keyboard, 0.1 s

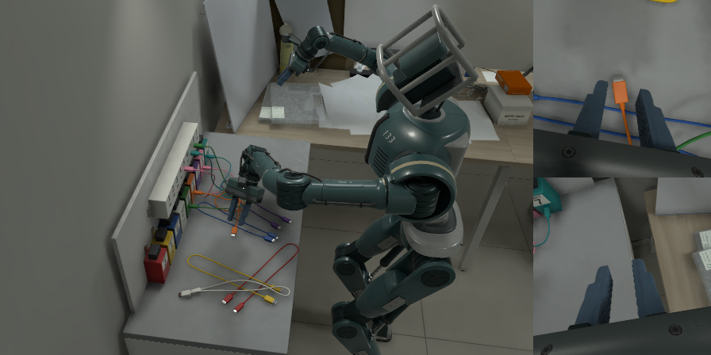R 68 914 1603, -57 82 8, 13 -1 99, 22. L -76 1128 1106, -28 82 -50, -87 1 50, 30. Base. Camera 1175, 1 65 76, 100 -2 0

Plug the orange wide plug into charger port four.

L> f1
